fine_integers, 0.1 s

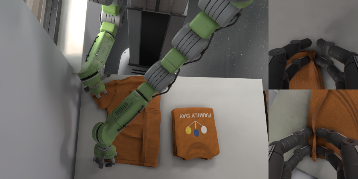R 297 -227 17, 0 0 -100, 68 73 0, 6, tips 19 -10 147, 18 12 147, -18 12 147, -18 -10 147. L 627 -125 24, 45 0 -89, 1 -100 0, 8, tips 19 13 147, 18 -11 147, -18 -13 147, -18 11 147. Base. Camera 562 1 1203, -24 -4 -97, -17 99 0
29707,-22686,1655,-11458,-29197,-33,616,1853,-1004,14678,1842,1212,14674,-1842,1176,14665,-1842,-1013,14703,62701,-12454,2430,-30523,-101,-7306,763,1855,1282,14693,1842,-1080,14670,-1842,-1284,14679,-1842,1137,14682,0,0,0

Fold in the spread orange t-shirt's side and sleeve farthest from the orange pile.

29710,-22704,1596,-11455,-29190,-22,21,1853,-504,14678,1842,712,14674,-1842,676,14665,-1842,-413,14703,62719,-12473,2352,-30530,-108,-7317,0,1855,682,14693,1842,-580,14670,-1842,-784,14679,-1842,637,14681,-1,-13,0
